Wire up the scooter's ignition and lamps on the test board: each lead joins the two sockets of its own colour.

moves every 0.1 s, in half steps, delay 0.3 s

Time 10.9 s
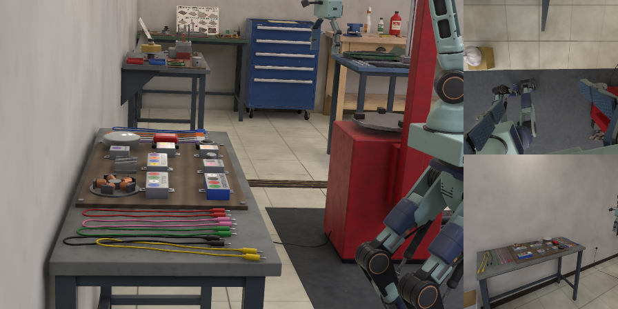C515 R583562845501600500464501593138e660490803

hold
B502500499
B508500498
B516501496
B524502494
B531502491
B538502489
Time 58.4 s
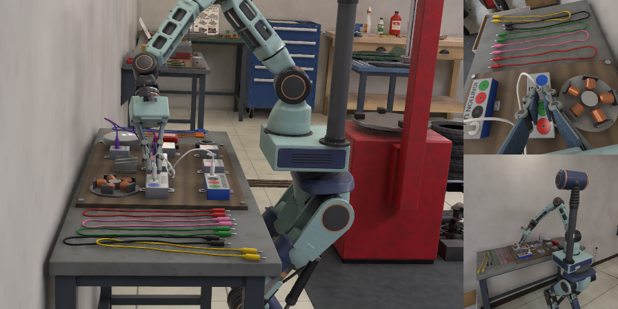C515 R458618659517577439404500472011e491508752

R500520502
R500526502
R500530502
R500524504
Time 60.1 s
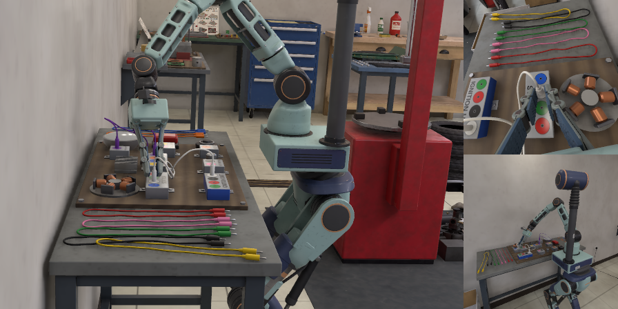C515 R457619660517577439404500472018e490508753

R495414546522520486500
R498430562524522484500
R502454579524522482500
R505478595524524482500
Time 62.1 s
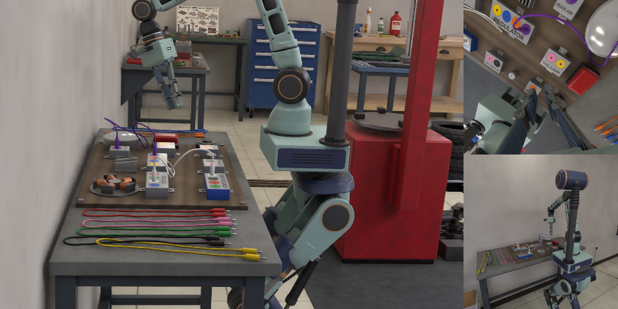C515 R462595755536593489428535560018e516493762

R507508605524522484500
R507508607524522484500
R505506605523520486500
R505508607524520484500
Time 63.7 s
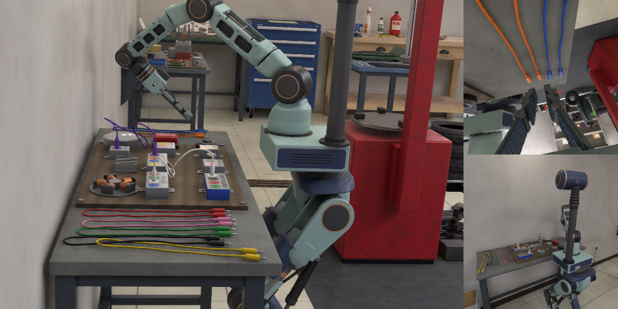C515 R466619827573568507489502599018e479525783

hold
R512512499
R524524500
R528526503
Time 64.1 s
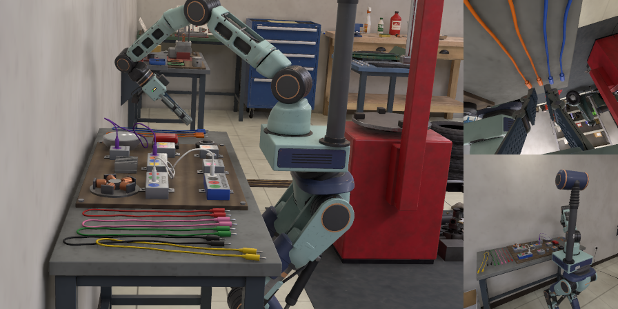C515 R466622827573568507490500599018e478527783

R526526503
R522524500
R518522500
R516518502
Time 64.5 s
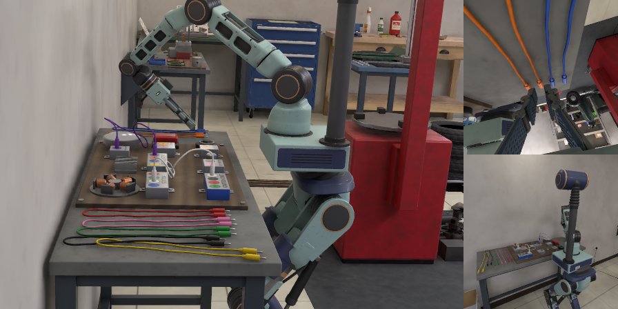C515 R471626827573568507490500599018e479526783

R514516501500502500500
hold
R502504500
R502504500500500500482
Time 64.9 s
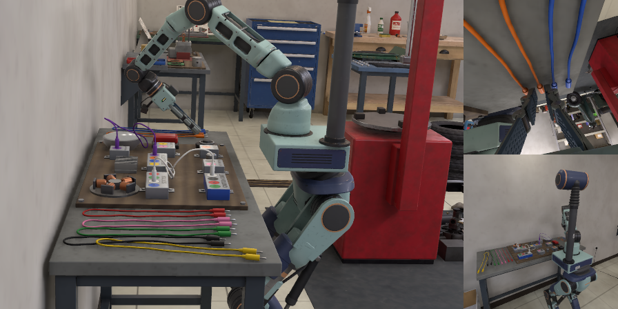C515 R475631827573568507490500599018e479526784

hold
hold
hold
hold
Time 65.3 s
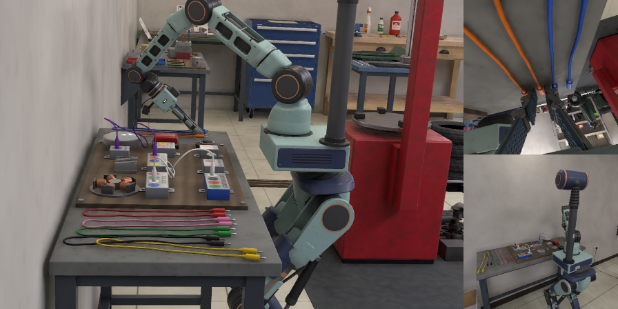C515 R476632827573568507491500600017e479526784

hold
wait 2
R500482502496494504500
R502456504489488507500
R502432500483484512500
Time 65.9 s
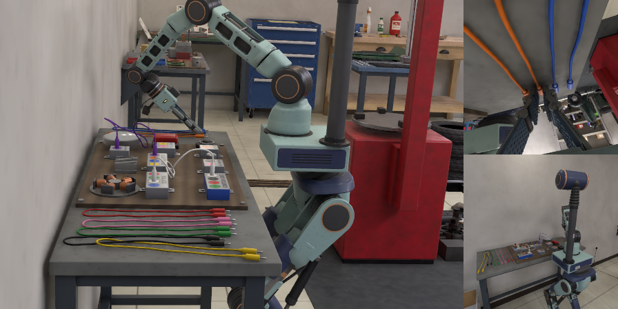C515 R476632827573568507491500600011e479526784

R504422498478482514500
R505424492478480514500
R506432484477478514500
R507448475474478516500
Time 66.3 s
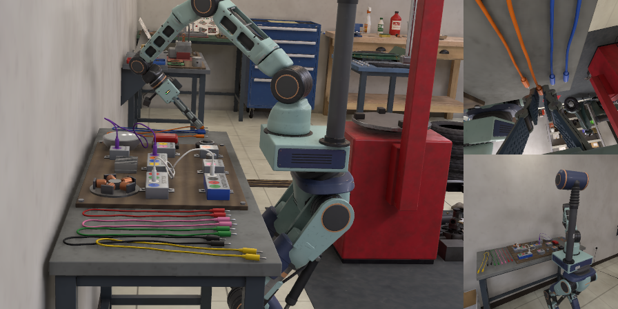C515 R476624827568573507483507598011e485518783

R507464467474478516500
R506478456474478516500
R507490450476478516500
R507496448476478516500
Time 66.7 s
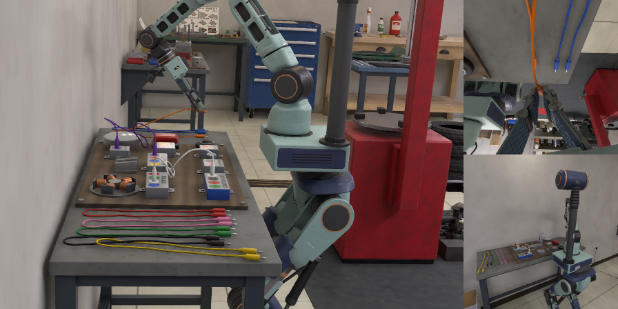C515 R477609824558582504465521592011e499505781

R509498447474476517500
R509498447474476517500
R509498447474478516500
R507498446474478516500
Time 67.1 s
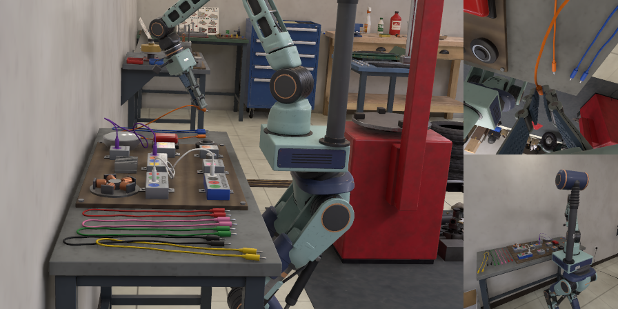C515 R479606814547588497447531579011e510498778

R507498446474478516500
R508498444474478517500
R507498446476478518500
R507500446474476517500
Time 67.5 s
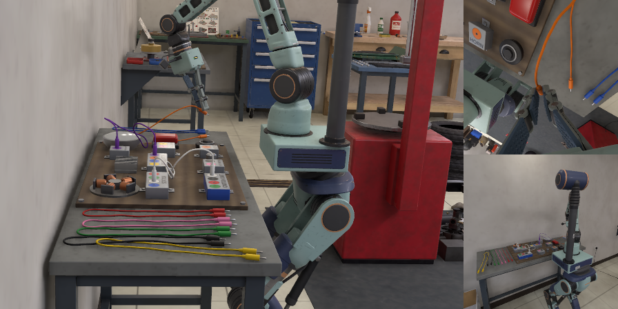C515 R481606802537592487430537562011e519494775

R507500446474476516500
R507500446474476516500
R508498444474478516500
R508498444474478516500
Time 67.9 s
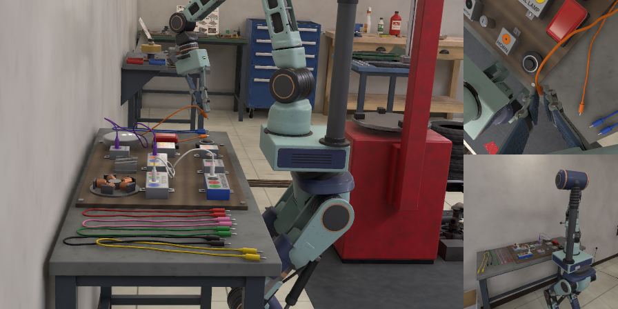C515 R482606790528593476416536541011e526491772

R508500444474476517500
R506500444476476518500
R505500446476478516500
R505500446474478516500
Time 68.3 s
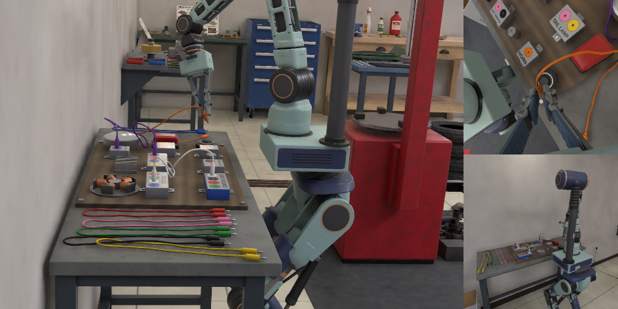C515 R484605778522590463407531519011e530490770

R507500446474478516500
R506500444474476517500
R505504446476478516500
R504520458478480514500
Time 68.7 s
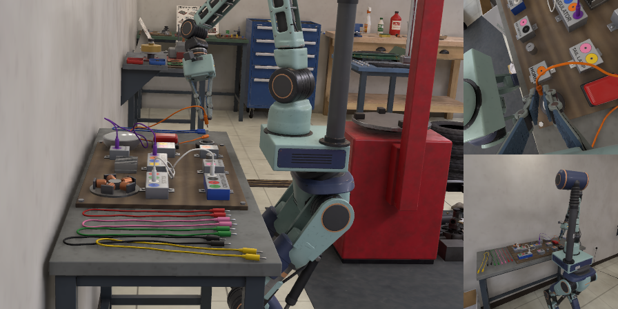C515 R485605766519585450402520498011e531489769

R503536472481484512500
R499540486487490509500
R501534494493494505500
R500520498498496504500
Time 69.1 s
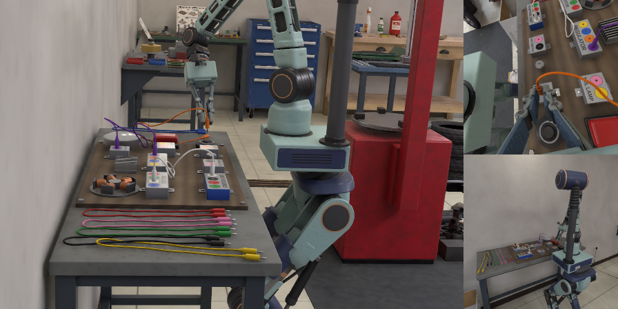C515 R487607754519577439403506478011e528490771

hold
hold
hold
hold
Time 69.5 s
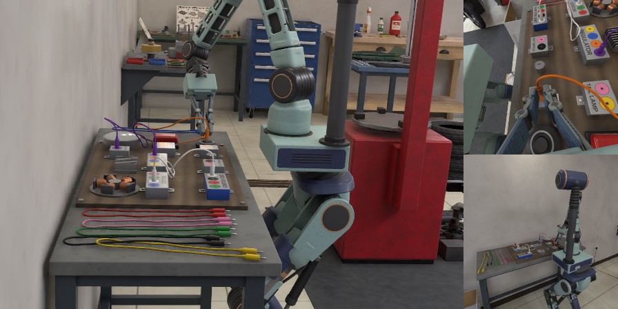C515 R487614752519573434404500472011e522493776

hold
hold
hold
hold
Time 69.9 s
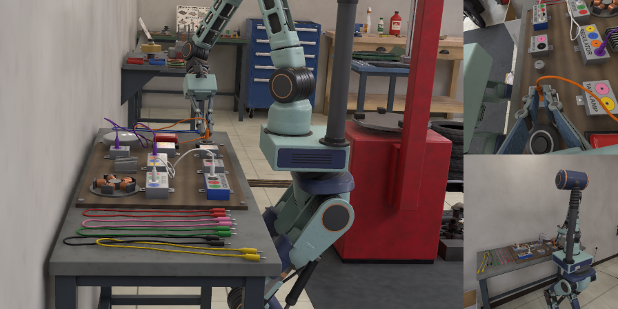C515 R487614752519573435404500472011e522493776

hold
hold
hold
hold
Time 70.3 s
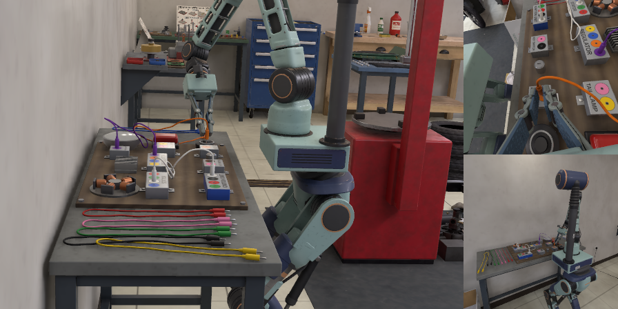C515 R487614752519573435404500472011e522493776

hold
R500504500
R502510498
R502512498498500500500
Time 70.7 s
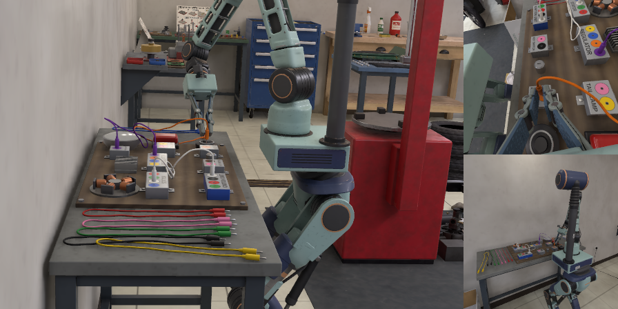C515 R487614752519573435404500472011e522493776

R500508498
R500508500
R500510500
R500514500
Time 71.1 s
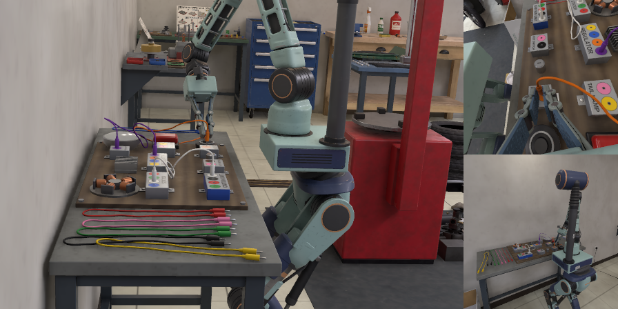C515 R487616752519573434404500472011e521494777

R500514500
R500514500
R500514500502500500500
R500514500
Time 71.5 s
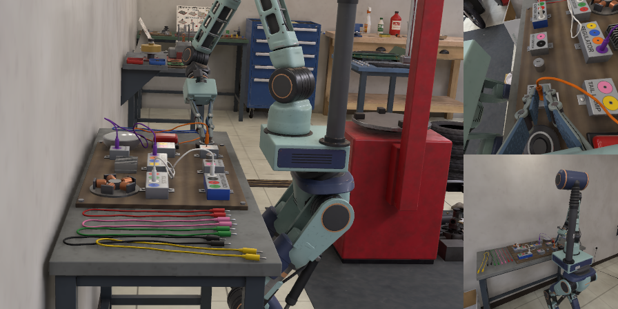C515 R487618752519573434404500472011e519494779

R500516500
R500514500
R500514500
hold
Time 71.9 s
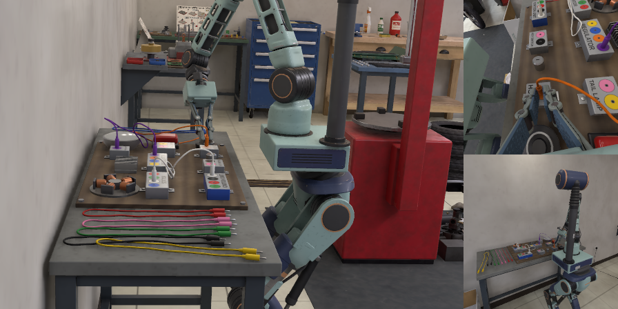C515 R487620752519572434404500473011e518495780

hold
R500506500
R500500500504500500510
R500498500504500500507
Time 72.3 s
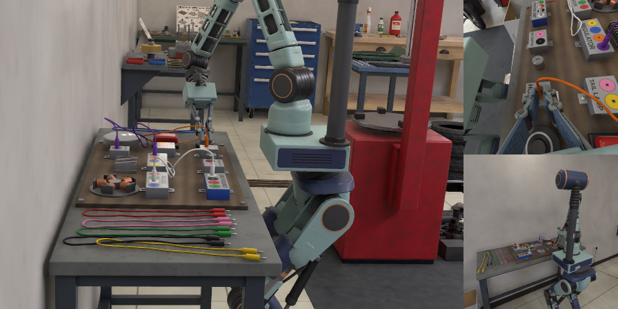C515 R487620752519572433404499473011e517496781

hold
hold
R500496502
R497480512
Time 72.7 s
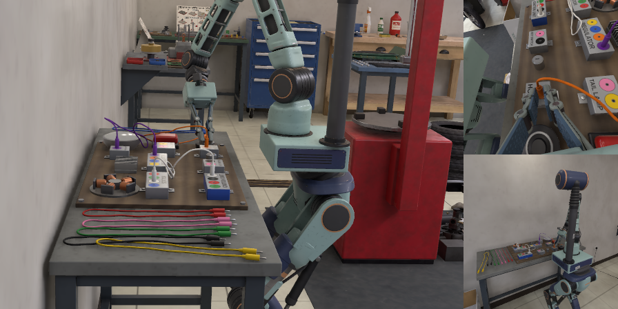C515 R487620752519573434404500473017e517496780

R493460525502502500500
R490438537506506497500
R490422539511512491500
R490414537518516486500
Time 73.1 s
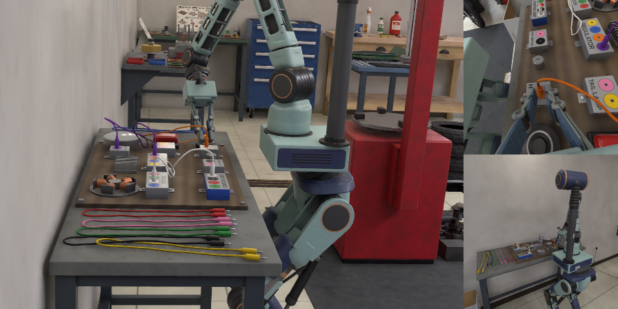C515 R487618753519573434404500473018e519495779

R492414537522520484500
R492432539524522482500
R490456539524524482500
R488482539524524482500
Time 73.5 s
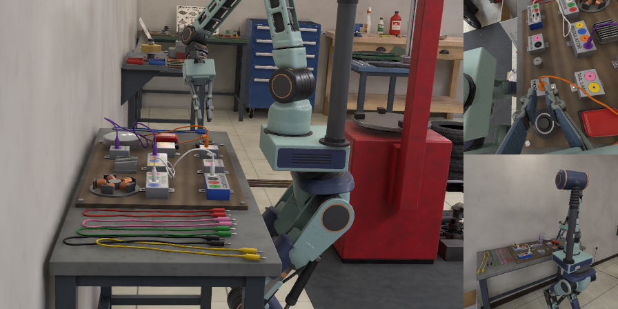C515 R484603762518578439402507481018e529490771

R490498541524524482500
R490506541524522482500
R488506541524522482500
R488504539526524483500
